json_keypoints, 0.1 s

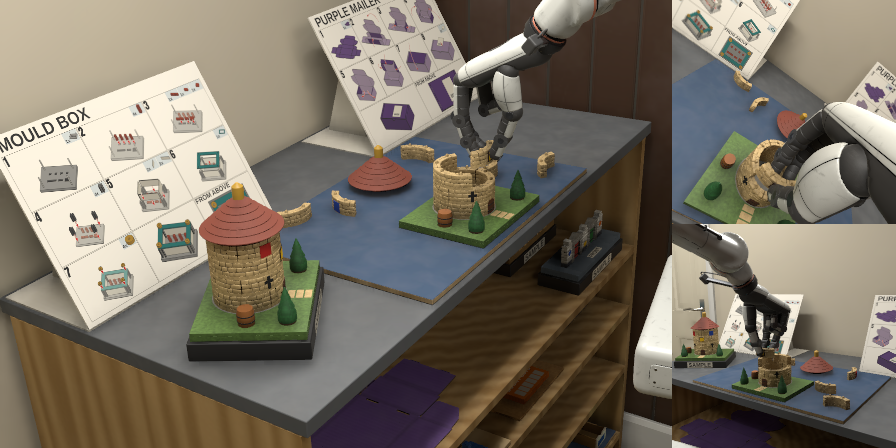R 471 -83 138, 1 1 -100, 98 -22 1, 10, tips 21 51 176, 34 81 178, 9 84 178, -15 60 80, -31 59 72. Base. Camera 31 1316 708, 41 -80 -43, -90 -43 -6
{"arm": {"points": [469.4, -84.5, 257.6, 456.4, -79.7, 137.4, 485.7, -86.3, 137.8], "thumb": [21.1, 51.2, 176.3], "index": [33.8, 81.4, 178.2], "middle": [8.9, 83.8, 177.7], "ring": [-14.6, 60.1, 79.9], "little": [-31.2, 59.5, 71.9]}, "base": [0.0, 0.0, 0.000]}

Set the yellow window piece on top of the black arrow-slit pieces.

{"arm": {"points": [468.0, -87.9, 250.1, 458.6, -85.4, 130.1, 478.1, -89.7, 130.1], "thumb": [23.0, 63.6, 172.5], "index": [32.6, 74.7, 176.1], "middle": [8.5, 78.2, 175.5], "ring": [-14.1, 59.7, 80.6], "little": [-30.4, 59.2, 72.5]}, "base": [0.0, -0.1, 0.000]}
